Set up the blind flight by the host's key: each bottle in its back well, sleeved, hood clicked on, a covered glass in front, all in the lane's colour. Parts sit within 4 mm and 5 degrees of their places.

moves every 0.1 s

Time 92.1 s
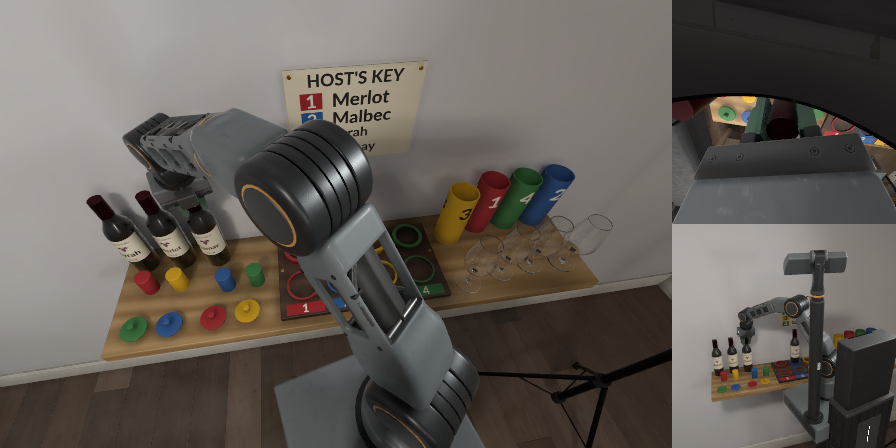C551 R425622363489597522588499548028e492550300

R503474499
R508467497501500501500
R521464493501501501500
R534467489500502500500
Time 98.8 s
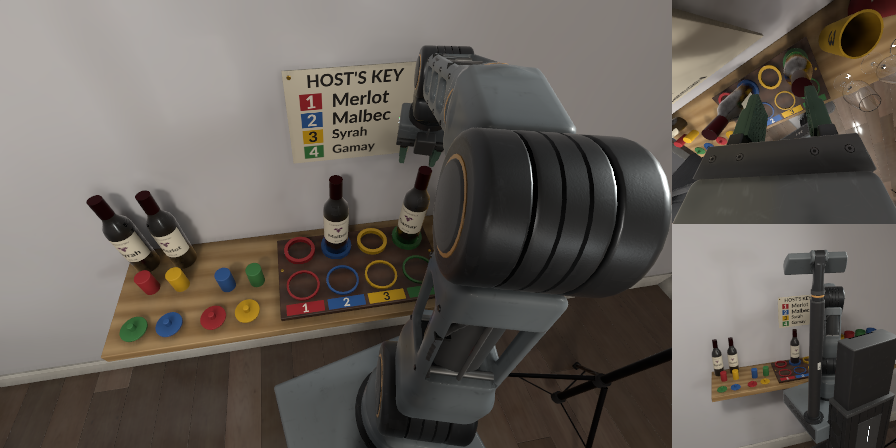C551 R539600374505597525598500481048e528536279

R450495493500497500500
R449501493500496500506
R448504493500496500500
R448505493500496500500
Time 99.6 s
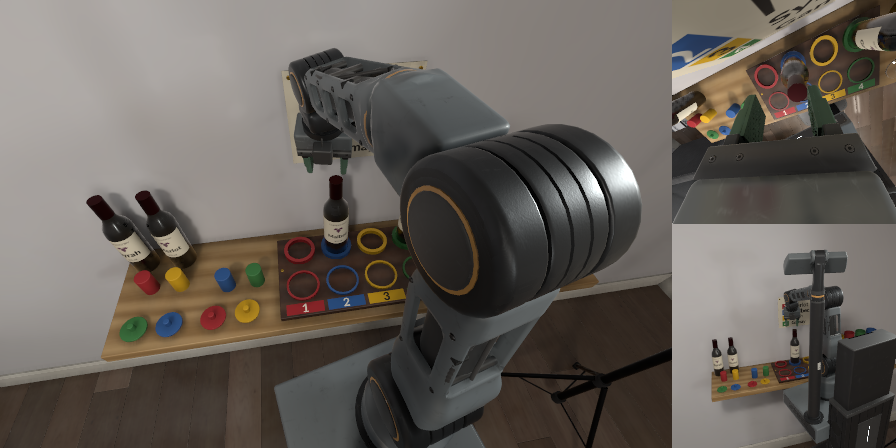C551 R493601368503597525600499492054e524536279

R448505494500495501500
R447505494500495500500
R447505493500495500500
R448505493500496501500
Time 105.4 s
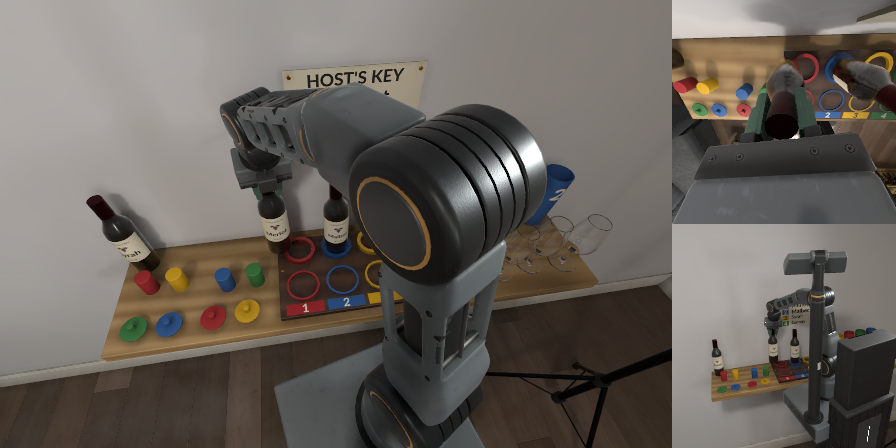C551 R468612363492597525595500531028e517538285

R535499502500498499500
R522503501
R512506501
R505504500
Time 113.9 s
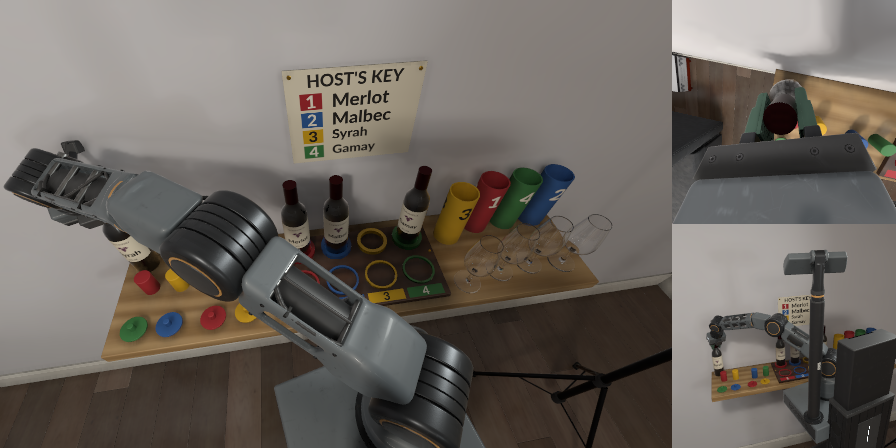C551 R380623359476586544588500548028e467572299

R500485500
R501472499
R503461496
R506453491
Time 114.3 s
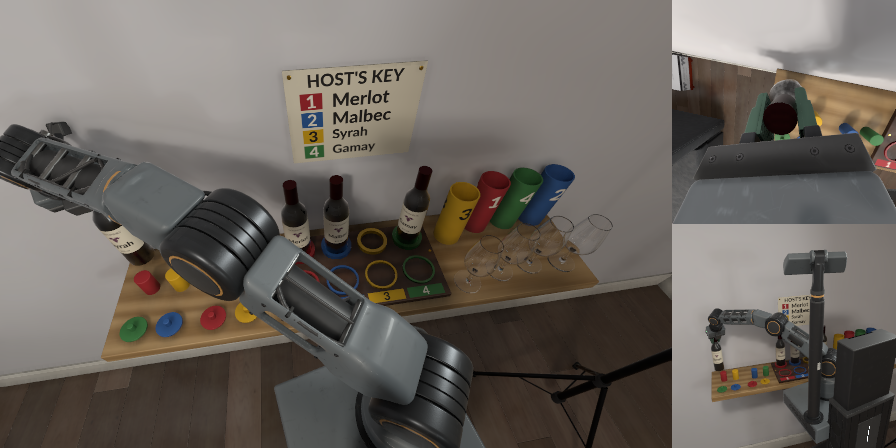C551 R381610358477587544588499547028e468571299

R511450483
R520460472500501501500
R528473464500502501500
R536483465500503500500
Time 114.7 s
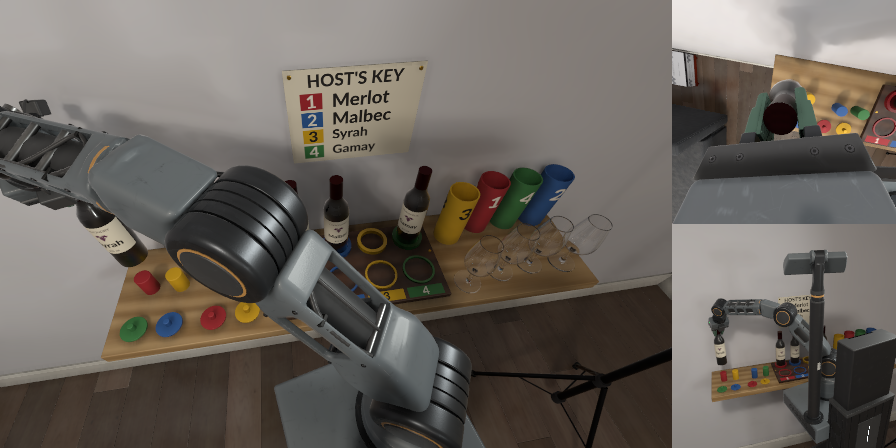C551 R391596345477586545589500546028e478557291

R543487470500504500500
R549488482500504500500
R553487492500505500500
R554487502500505500500
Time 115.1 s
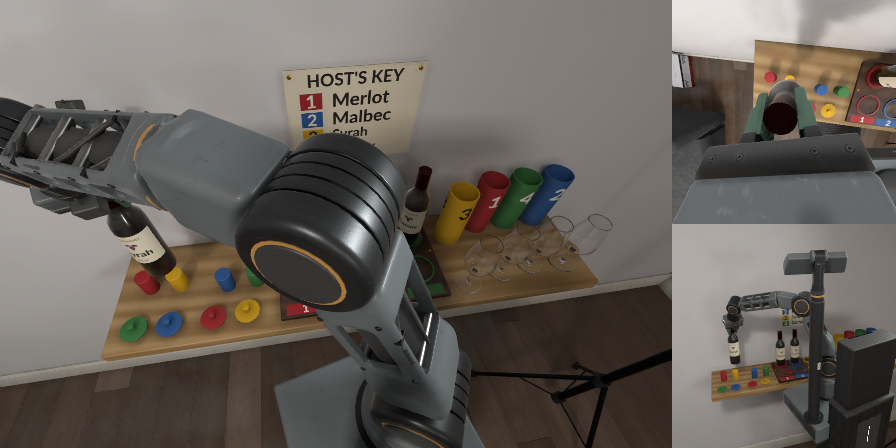C551 R412591338480586546592500540028e498543283

R554487507500505499500
R553486509500505500500
R554486509500505500500
R554486509500506500500
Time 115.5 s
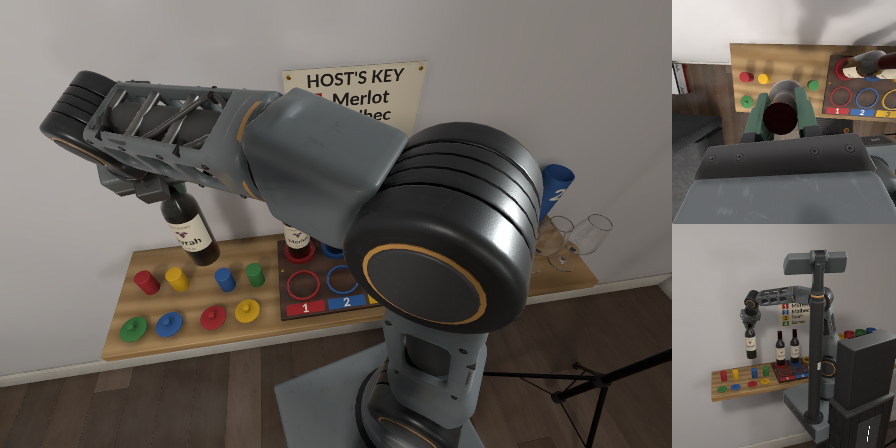C551 R436586341484587547594500533028e516537277

R553486509500506500500
R553486509500505500500
R554485510500505500500
R554485510501505500500
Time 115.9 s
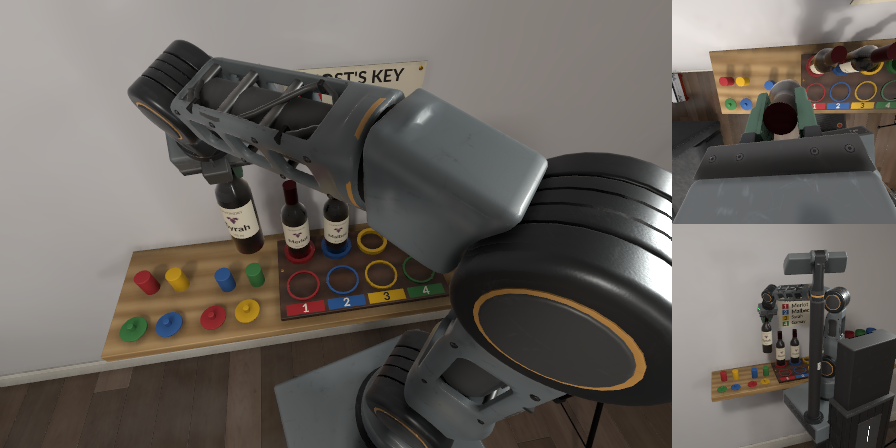C551 R459581345487587548597500526028e530536269

R554486509501505500500
R554486509500506500500
R553486509500506500500
R553486510500505499500
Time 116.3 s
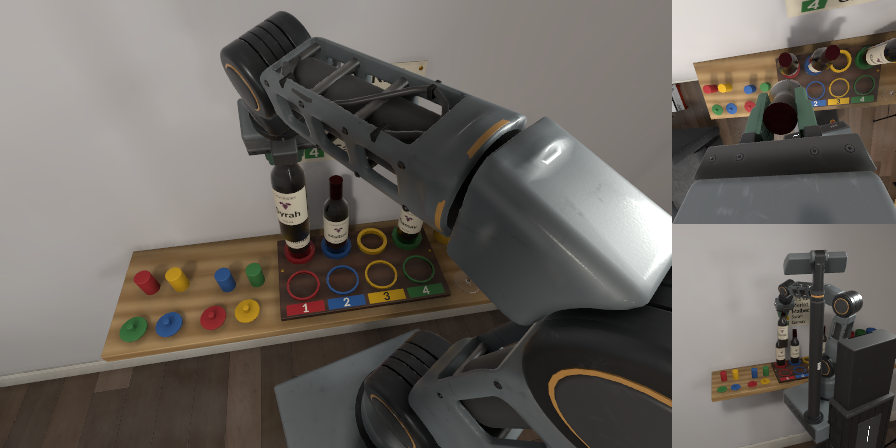C551 R483576348491587549598500518028e538538258

R554486509500505499500
R554485511501505500500
R553485513501505500500
R550486519501505500500
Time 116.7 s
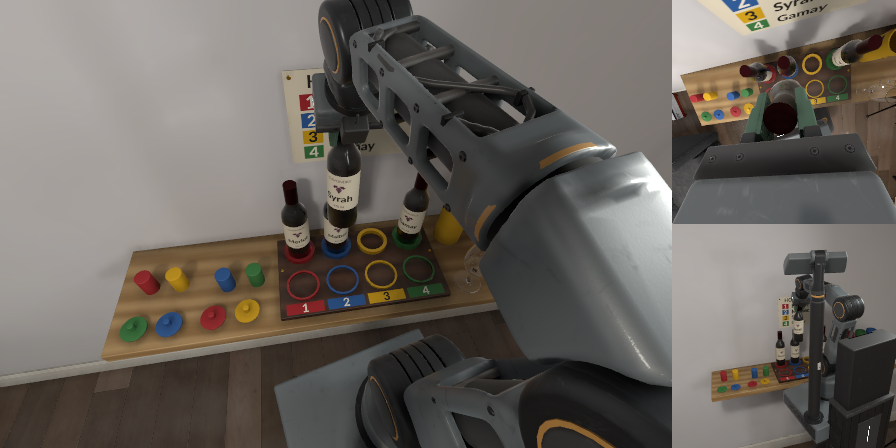C551 R506571353494587549599500511028e536540249

R546488525501504500500
R538492532500503500500
R529499536500503499500
R519516532
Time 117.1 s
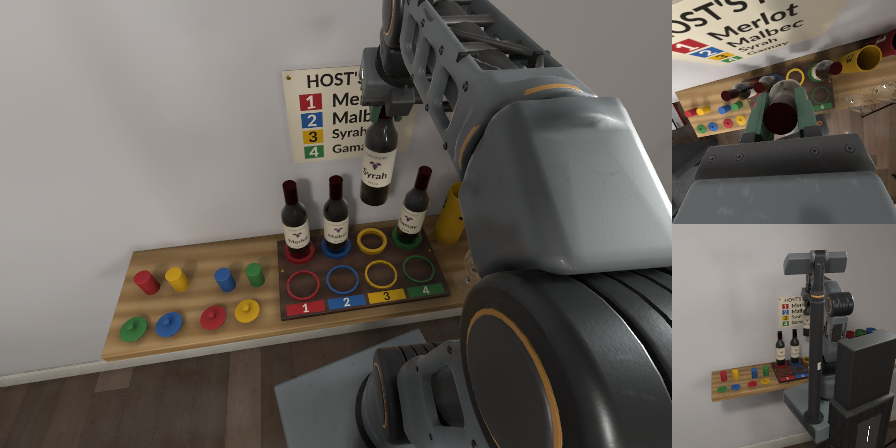C551 R521570366497587550600500506028e529537256

R512533523
R507544512
R504550506
R502553502
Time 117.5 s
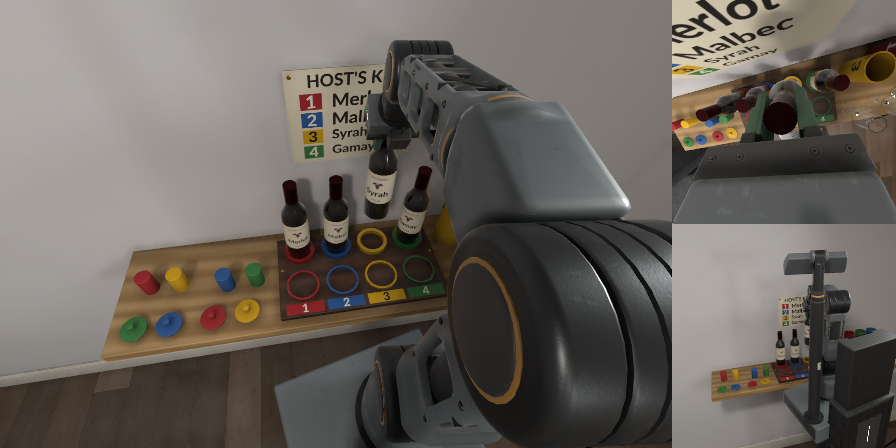C551 R524591371497586550600500506028e528536262

R500552500
R500545500
R500537499
R500526499
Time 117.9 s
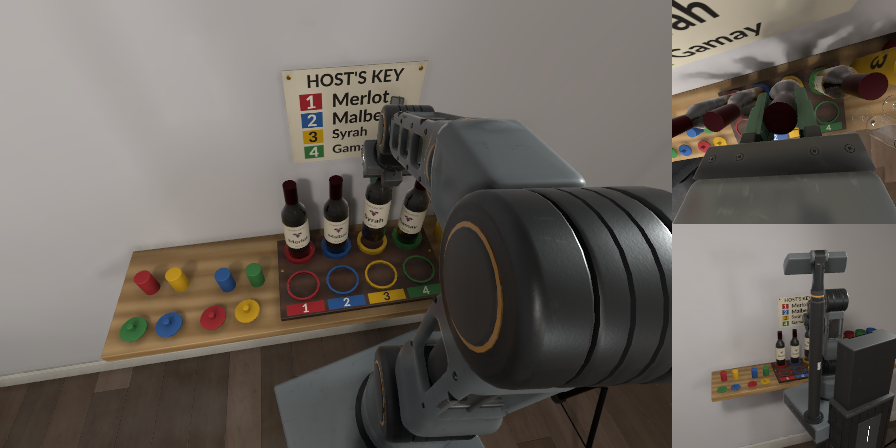C551 R524611371497587550600500506028e527536267

R500516499
R500506500
hold
hold
hold
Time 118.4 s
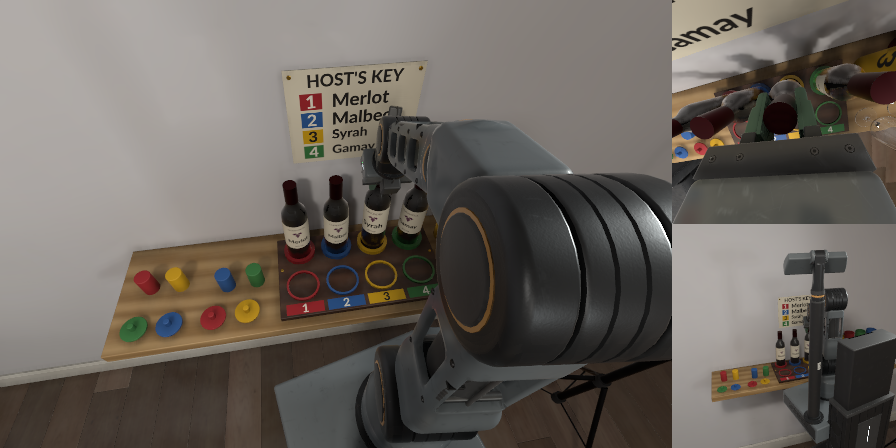C551 R524614371497587549600500506028e527536270

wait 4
Re500503497
Re500508495
R500497499e500511493
Re500514493
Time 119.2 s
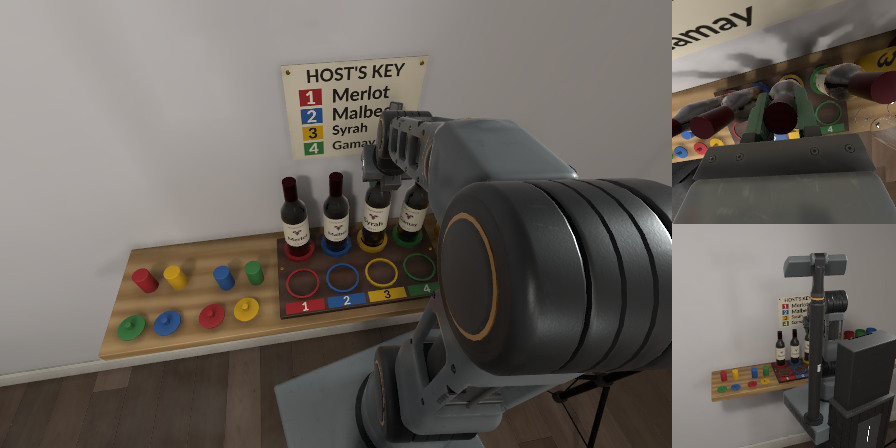C551 R524611371497587549600500506028e527536268

R500497500e500516493
Re500519492
Re500520492
Re500520493
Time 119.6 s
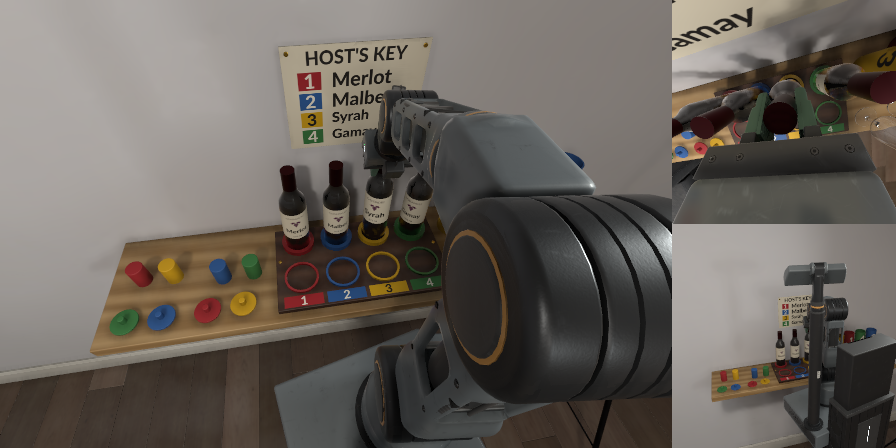C551 R524603371497587549600500506028e528536266

Re500520494
R500498500e500520494
Re500519495
Re500516496
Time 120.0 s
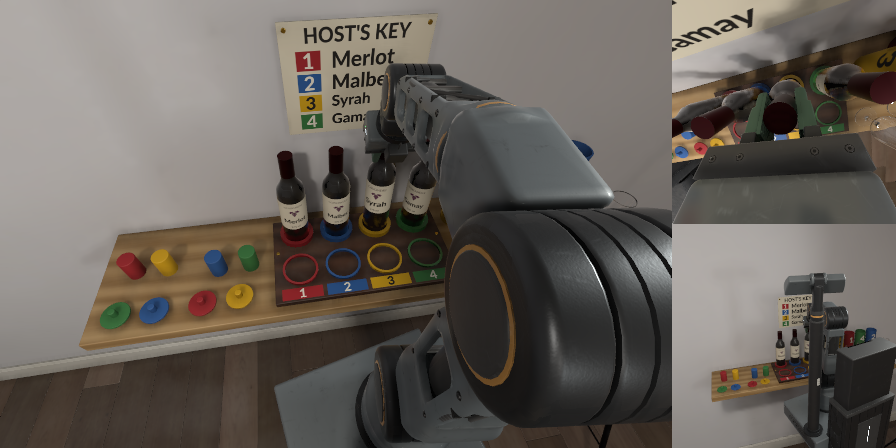C551 R524595371497587549600500506028e528536264

Re500513497
R500499500e500510498
Re500506499
hold
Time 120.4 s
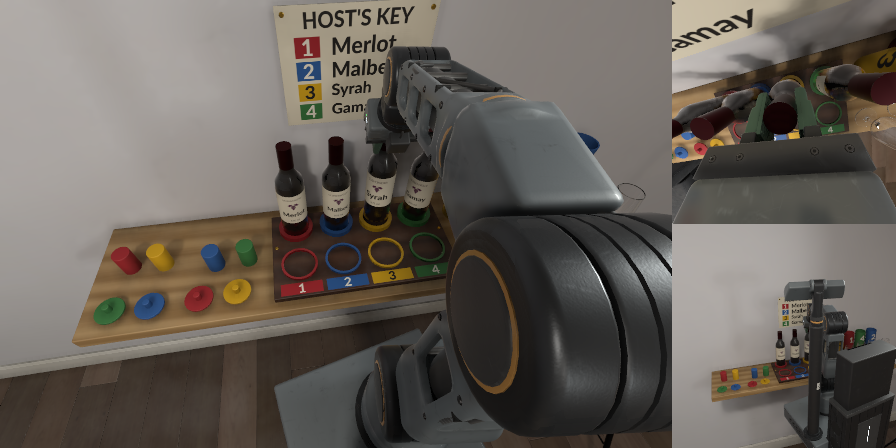C551 R524590371497587549600500506028e528536263

hold
hold
R501501499501500500500
R501503499
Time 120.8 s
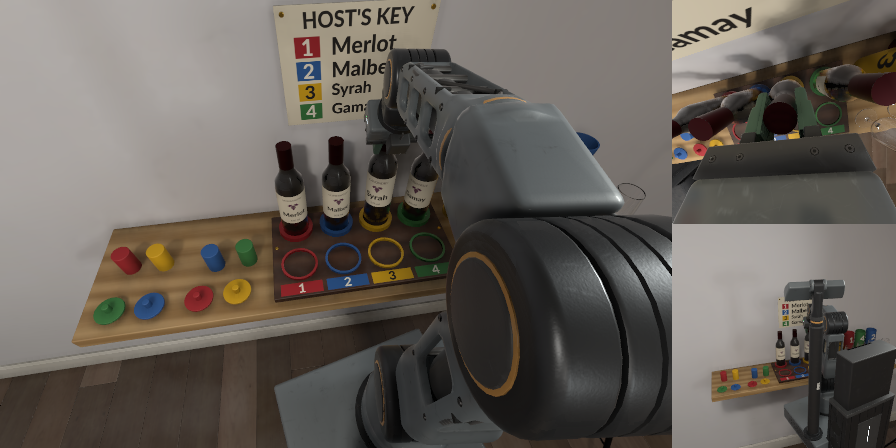C551 R524591371497586550600499506028e528536263

R500505499
R500507499
R500507499
R500506499
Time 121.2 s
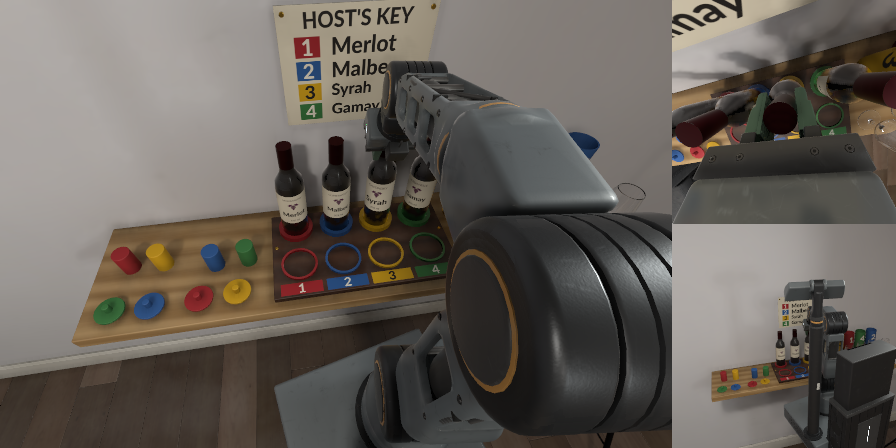C551 R524595371497586550600500506028e528536263

R500504499
R500503499
hold
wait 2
R500502501500500500520
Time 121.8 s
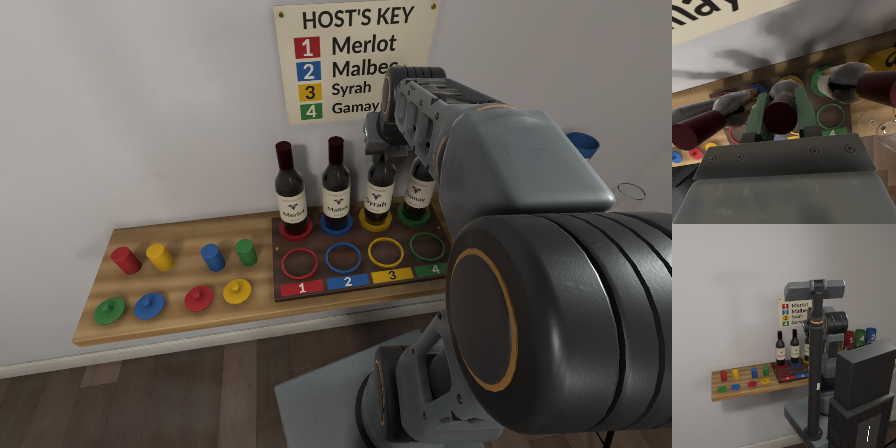C551 R524596371497586550600499506028e528536263

hold
hold
hold
hold
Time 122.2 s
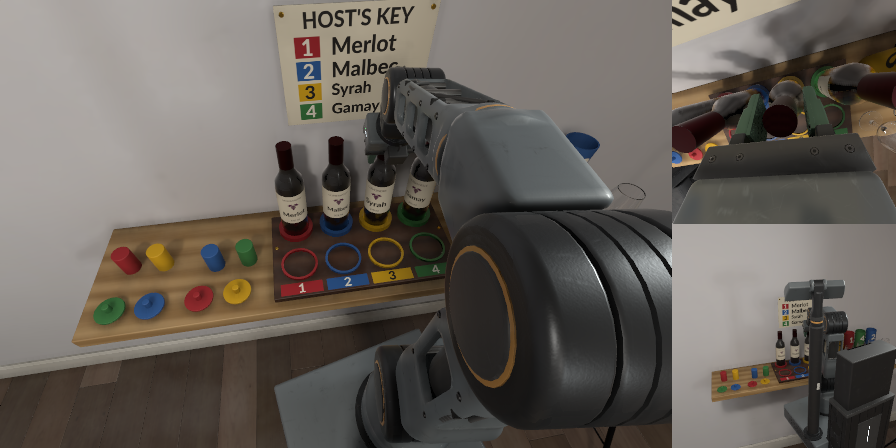C551 R524596372497586550600499506048e528536264

hold
hold
hold
R500494500
R500485500
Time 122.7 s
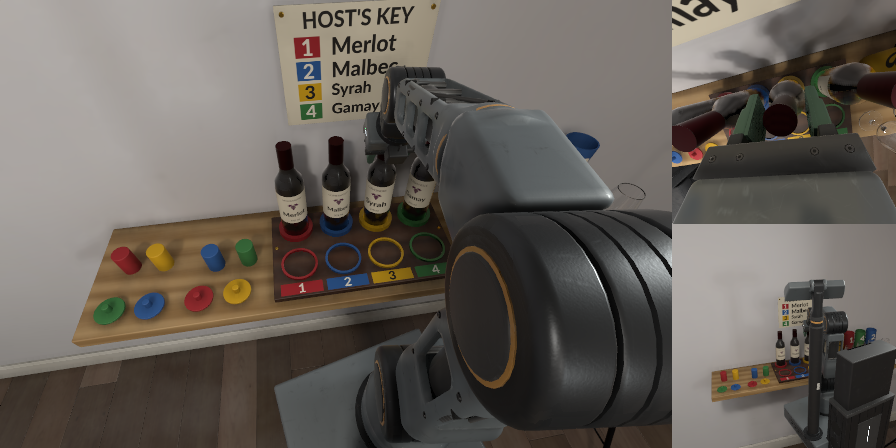C551 R524595372497586550600499506048e528536263

R500474499
R502466500
R512466500502502501500
R524471499504503501500
